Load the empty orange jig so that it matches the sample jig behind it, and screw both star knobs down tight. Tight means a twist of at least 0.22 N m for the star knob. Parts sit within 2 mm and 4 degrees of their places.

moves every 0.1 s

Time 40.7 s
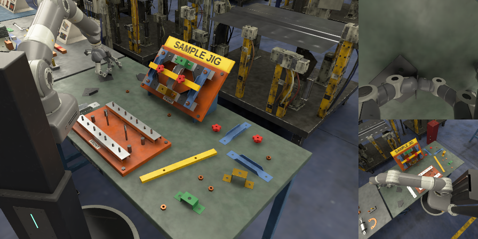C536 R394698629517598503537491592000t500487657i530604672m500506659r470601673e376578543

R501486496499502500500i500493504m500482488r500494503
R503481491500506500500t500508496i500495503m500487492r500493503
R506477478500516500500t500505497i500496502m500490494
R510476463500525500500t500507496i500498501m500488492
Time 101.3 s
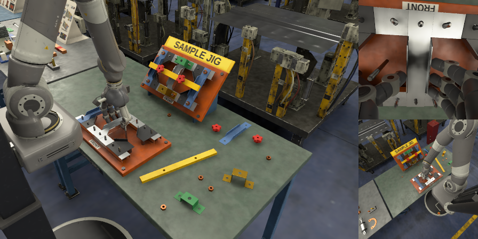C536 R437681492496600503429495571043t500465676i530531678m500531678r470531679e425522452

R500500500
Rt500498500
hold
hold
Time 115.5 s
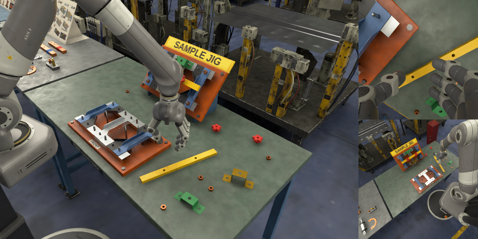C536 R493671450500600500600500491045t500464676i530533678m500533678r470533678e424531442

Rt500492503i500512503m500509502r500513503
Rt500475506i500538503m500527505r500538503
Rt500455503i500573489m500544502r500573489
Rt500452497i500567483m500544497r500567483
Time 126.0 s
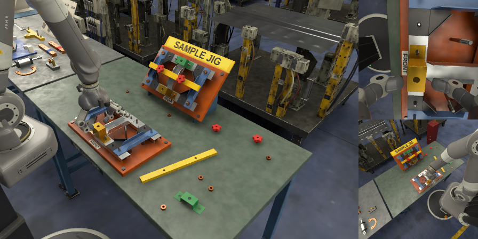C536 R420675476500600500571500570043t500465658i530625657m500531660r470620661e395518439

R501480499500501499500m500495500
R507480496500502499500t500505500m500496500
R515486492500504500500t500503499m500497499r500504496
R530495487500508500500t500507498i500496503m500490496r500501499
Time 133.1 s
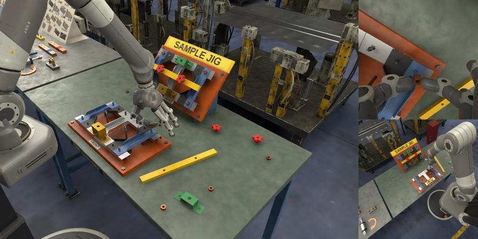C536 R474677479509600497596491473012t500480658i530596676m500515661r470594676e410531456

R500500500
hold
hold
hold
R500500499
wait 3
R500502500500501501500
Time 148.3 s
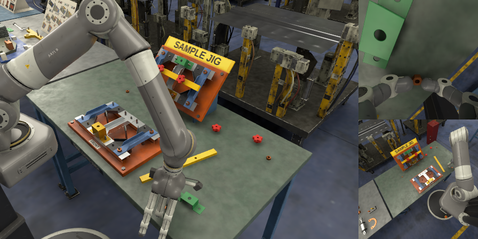C536 R489698396483598493476489404013t500479657i530621660m500515659r470620660e450556441

R500500500i500492506
R500496500t500504499i500492506m500494498r500492506
R499491501t500505498i500492506m500493497
R497485503i500492505m500492497r500495504
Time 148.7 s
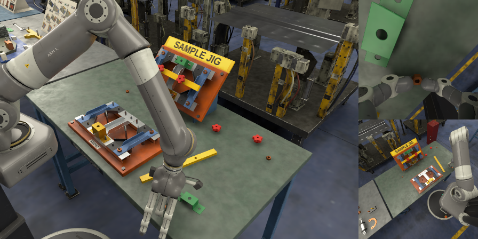C536 R489697396483598493476489404012t500480658i530612667m500515660r470613666e449555441

R493481507501502500500t500506497m500491496r500493504
R484477519500504500500t500507497i500494503m500490495r500495503
R475476531500506500500i500494504m500489495
R467477540500508500500t500508496i500493504m500489494r500494503
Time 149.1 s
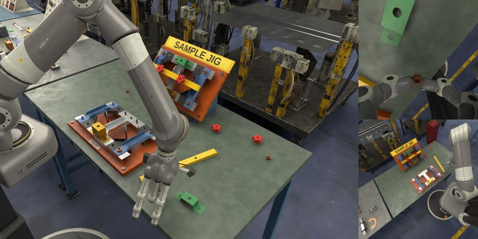C536 R482687404483598494471489405012t500480658i530604671m500515660r470607670e439546446

R463480544500509501500i500493504m500488494r500493504
R462483546500510501500r500493504
R462484547500510501500i500496502r500494503
R461485547500509501500
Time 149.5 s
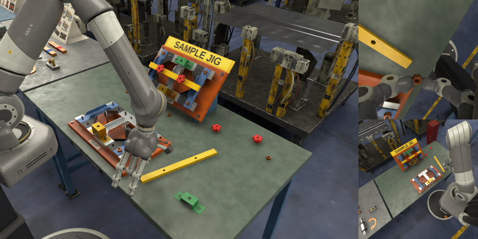C536 R465679423483598497457489410012t500480658i530598675m500515660r470599675e420535454

R461486546500509501500
R461488547500510501500i500498501r500497501e457482504
R461490547500510501500e459485501
R461493547500510501500
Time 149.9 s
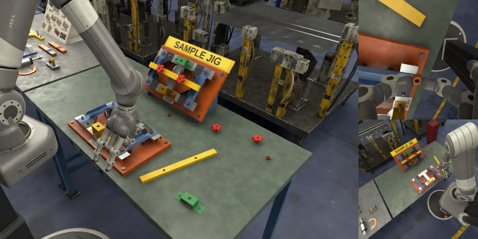C536 R447673443482598499444489418012t500480658i530596676m500515660r470595676e400527456

R461497548501510501500
R463503546501509501500
R467507541501508501500
R476510530500506501500
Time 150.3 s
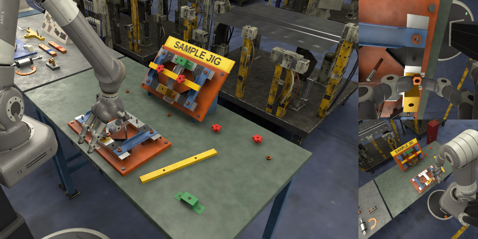C536 R431674463482598502433489427012t500480658i530595676m500515660r470595676e387525459

R486511518500504500500
R494508508501502500500
hold
hold
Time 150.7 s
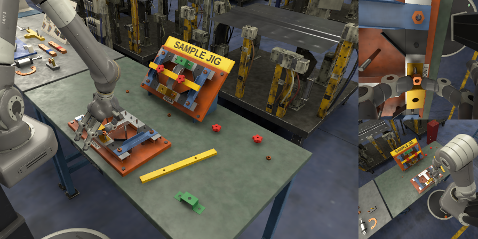C536 R427677468482598502430489429012t500480658i530595676m500515660r470595676e385527462

hold
R501501501500500499500
R502503501499500497500
R501505500499499497500
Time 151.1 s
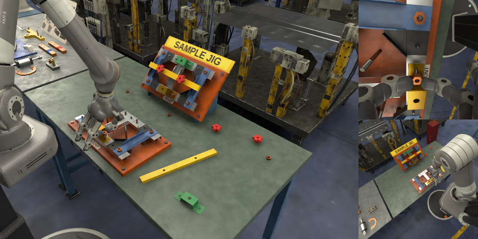C536 R427678468484599502430490429012t500480658i530595676m500515660r470595676e384527462

R500506500499499498500
R501508500500500498500
R500510500500500499500
R500511500
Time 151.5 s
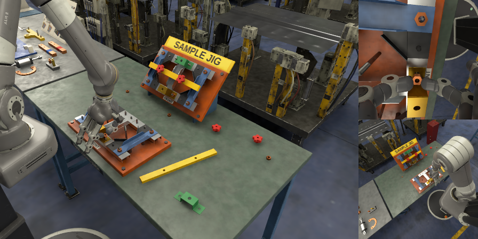C536 R427682468486599501430491429012t500480658i530595676m500515660r470595676e385529465

R501510500
R501506500
hold
hold
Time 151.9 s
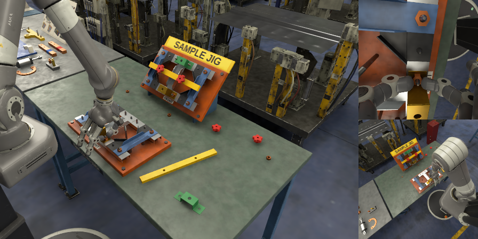C536 R427684468486599501430491429012t500480658i530595676m500515661r470595676e387531467

Rt500506497m500490495
Rt500502499m500497498
Rt500499500m500501500
Rt500497500m500502500
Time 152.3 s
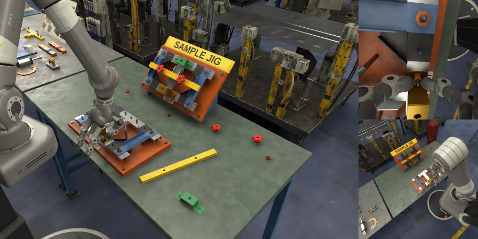C536 R427684468486599501430491429012t500480658i530595676m500515661r470595676e387530467

Rt500496500m500504500
Rt500495500m500505500
Rt500497500i500514492m500506500r500514493
Ri500522487r500520489
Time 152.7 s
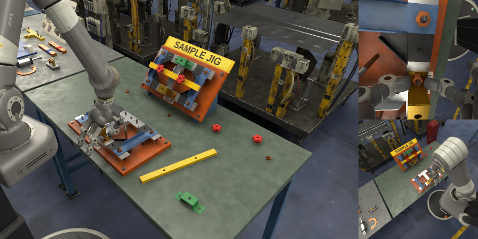C536 R427684468486599501430491429022t500476658i530598675m500520661r470598675e387531467

Ri500522486m500502500r500520488
Ri500515489m500500499r500516489
R500498500i500509493r500511491
R500489500t500501500
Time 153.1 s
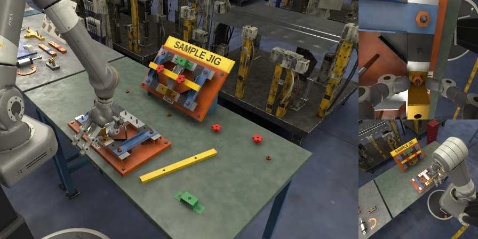C536 R427684468486599501430491429024t500475658i530622660m500522660r470621660e387530467

R501480499i500503497r500504497
R506476499499499500500
R516478498498497499500
R532482496497494497500
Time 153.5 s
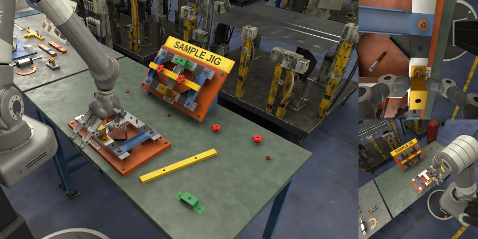C536 R431675467487599500432491427023t500476658i530624657m500522660r470625657e382526461

R546485494495492496500
R555491493494490495500
R559496493494489494500t500497500m500503500
R560500493494489494500
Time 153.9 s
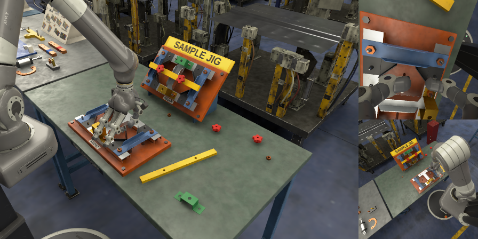C536 R454670465495599491442490419024t500476658i530624657m500522660r470625657e388530467

R560502493495489493500m500502500
R560504494496489493500
R559506495496489493500
R560507495496488492500
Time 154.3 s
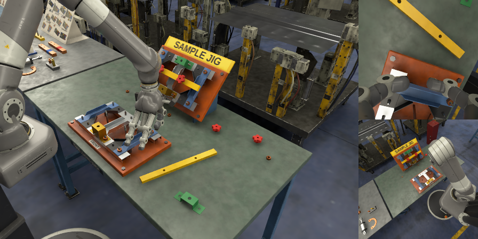C536 R480672462506599484456488411028t500473658i530624657m500524660r470625657e401540474

R560508496496488492500
R560508496497488492500e531519502
R560509496498488492500e532517498
R560509495498487491500e532518496
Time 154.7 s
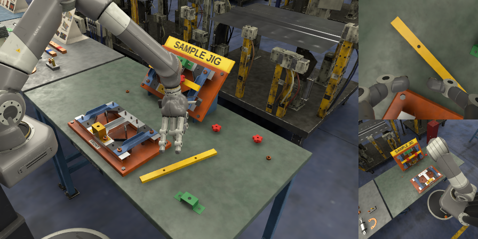C536 R507675461519596481471487405028t500473658i530624657m500524660r470625657e415549476

R559509495498487491500
R559509495498486491500
R560508494499486491500
R560507494500486491500
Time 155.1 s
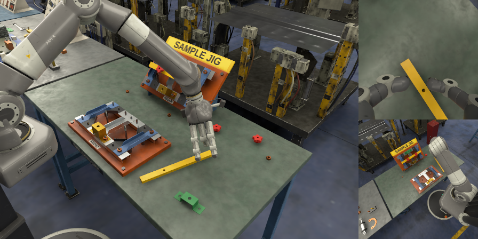C536 R533679459533593483490486402028t500473658i530624657m500524660r470625657e429558473

R560507494500486491500
R560507494500485490500
R560507494501485490500
R560507494502485491500
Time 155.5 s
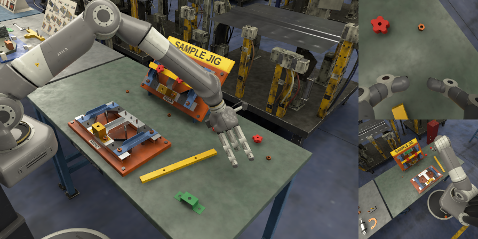C536 R560682457547588491510485402028t500473658i530624657m500524660r470625657e445567463

R559509494502485491500
R556515495502487491500
R549520496502489493500
R535521498502493495500
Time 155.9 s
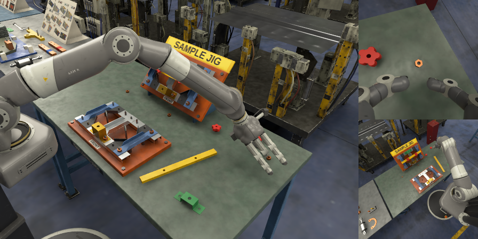C536 R584688455556583502527484405028t500473658i530625657m500524660r470625657e460582448

R522519499502496497500
R509511502
hold
hold
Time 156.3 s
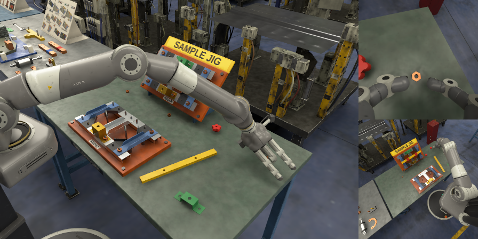C536 R590694455557582506530485406028t500473658i530625657m500524660r470625657e464590444

R500500500
R501501500500500499500
R502505500500499499500
R504508501500497500500
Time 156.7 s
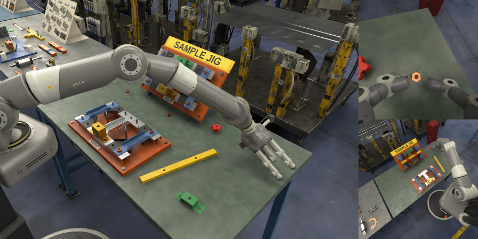C536 R590694455558581506531485406028t500473658i530625657m500524660r470625657e464591443

R505509500
R505508500
R503506501
R503503501t500506500m500496500
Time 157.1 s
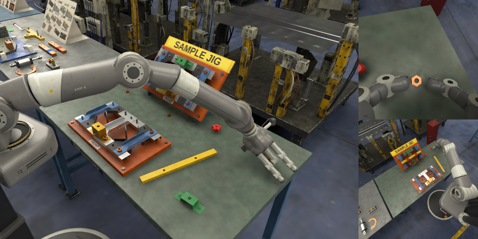C536 R592698455558581507532485407028t500473658i530625657m500524660r470625657e465596442

Rm500495500
Rm500495500
Rt500503500m500495500
Rm500495500
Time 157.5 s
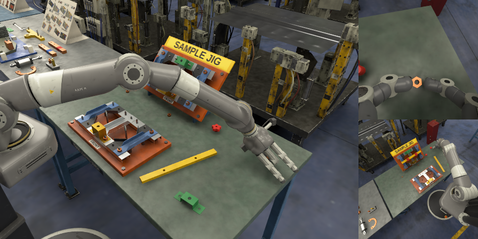C536 R593698456558581507532485407017t500479658i530625657m500519660r470625657e465597442

Rt500502500m500495500
Rt500503500m500495500
Rt500503500m500495500
Rt500499500m500499499
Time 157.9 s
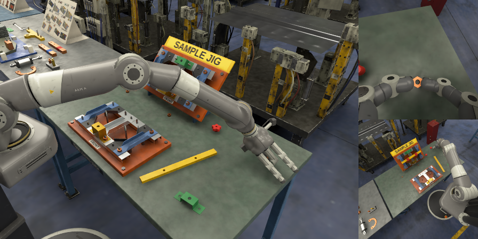C536 R593698455558581507532485407010t500481658i530625657m500514661r470625657e465597442

Rt500502499i500497502m500495497r500497502
R500501500i500495505r500495504
R500497500t500503499i500495504m500495498r500493506
R499492500t500504498i500493506m500494497r500493505
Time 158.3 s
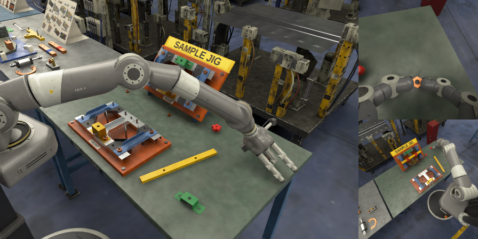C536 R593698455558581507532485407010t500480658i530621660m500514660r470620661e465596442

R495484501500498499500i500492506m500493497r500492506
R488479501500496500500i500492506m500495498r500492506
R477476500500489500500i500492505m500494497r500492505
R466476502500482501500t500505498i500492505m500493497r500492505
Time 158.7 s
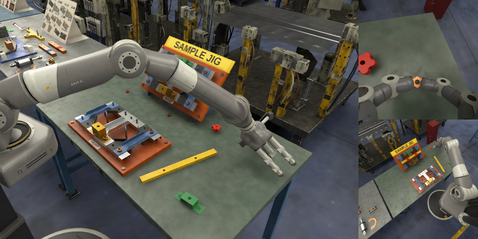C536 R587690456558581512540485410010t500481658i530611668m500514660r470610668e464582438

R461477503500478501500i500492505m500492496r500492505
R459481506501475501500t500506497i500492505m500490495r500492505
R458485507501472501500t500507496i500492505m500489494r500492504
R456487507501469501500i500494503m500488494
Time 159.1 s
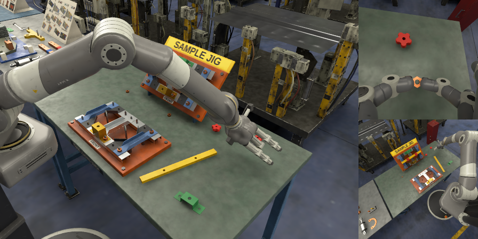C536 R569681458550581531570484430010t500481658i530601674m500514660r470600674e460564415

R452487508501467501500t500508496r500496502e491491438
R449488509501464501500r500497501
R448490510501462501500i500497501
R448492511501462502500
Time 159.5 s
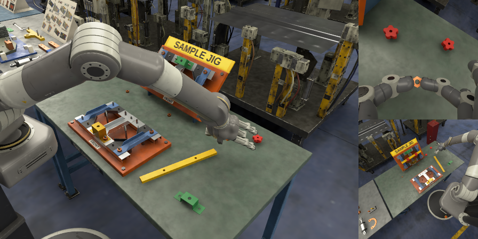C536 R547676462528581551595483474009t500481658i530597675m500514661r470595676e456561393

R448494513501462502500
R448494514501462502500
R448495515500462502500
R449496516500462502500
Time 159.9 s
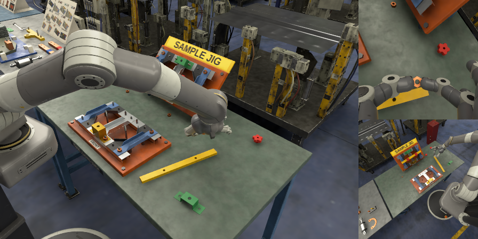C536 R523673468496581558594484530009t500481658i530595676m500514661r470595676e455562387

R450497518500462502500
R451497520500462502500
R452497521500462502500
R453498523499461501500
